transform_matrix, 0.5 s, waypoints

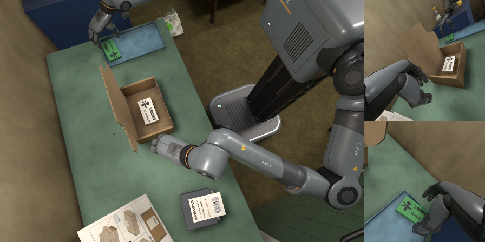R 668 -405 882, -1 1 -100, 99 16 0, 73, tips 17 1 123, 28 91 125, 6 91 124, -17 92 121. L 584 160 964, 12 -13 -98, -69 70 -18, 30, tips 17 -24 124, 26 -70 125, 6 -70 125, -15 -70 121. Base. Camera 579 294 1657, -10 -28 -96, -93 36 -1
right matrix: -0.155 0.988 -0.006 0.668 0.988 0.155 0.005 -0.405 0.006 -0.005 -1.000 0.882; gripper: 0.073; thumb: 0.017 0.001 0.123; index: 0.028 0.091 0.125; middle: 0.006 0.091 0.124; ring: -0.017 0.092 0.121
left matrix: -0.709 -0.694 0.122 0.584 -0.705 0.698 -0.126 0.160 0.003 -0.176 -0.984 0.964; gripper: 0.030; thumb: 0.017 -0.024 0.124; index: 0.026 -0.070 0.125; middle: 0.006 -0.070 0.125; ring: -0.015 -0.070 0.121
base: 0.000 0.000 0.000

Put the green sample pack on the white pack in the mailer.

right matrix: -0.147 0.989 -0.001 0.678 0.989 0.147 -0.001 -0.404 -0.001 -0.001 -1.000 0.829; gripper: 0.074; thumb: 0.017 0.002 0.123; middle: 0.006 0.092 0.124; ring: -0.017 0.091 0.121
left matrix: -0.709 -0.694 0.122 0.583 -0.705 0.698 -0.127 0.161 0.003 -0.176 -0.984 0.965; index: 0.025 -0.070 0.125
